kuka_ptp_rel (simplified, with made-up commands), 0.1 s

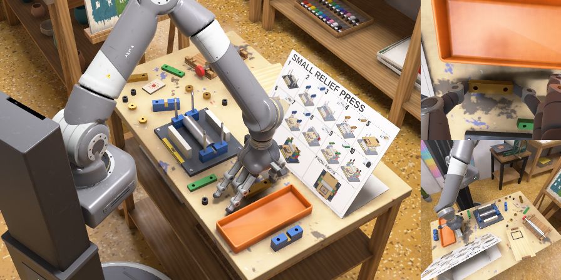R joints -2 46 -52 120 43 50 101, 405 -306 24, 0 0 -100, -93 37 0, 84, tips 0 -55 176, 30 115 165, 0 52 178, -30 118 162. Torso joints 778. Base. Camera -557 -835 1305, 57 41 -71, 58 -81 0

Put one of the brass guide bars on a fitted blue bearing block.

GRIP(68.8)
SET_index({index_x 0.0, index_y -0.8, index_z 1.5})
SET_ring({ring_x 0.0, ring_y -2.0, ring_z 1.5})
